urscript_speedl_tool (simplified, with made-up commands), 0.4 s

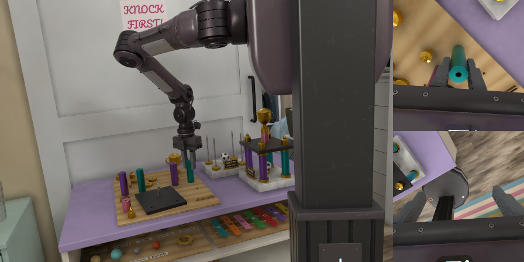R 494 124 1095, 0 100 0, 99 0 -12, 110. L -63 383 1171, 0 100 0, 81 0 -58, 26. Base. Camera 459, -2 21 98, 100 9 0

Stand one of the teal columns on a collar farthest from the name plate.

right: speedl(in_tool([0.001, 0.000, 0.000, 0.00, 0.00, 0.00]), a=5)
right: rq_move(0)
left: speedl(in_tool([0.001, 0.000, -0.057, 0.00, 0.00, 0.00]), a=5)
left: rq_move(209)
set_base([0.000, 0.000, 0.000])
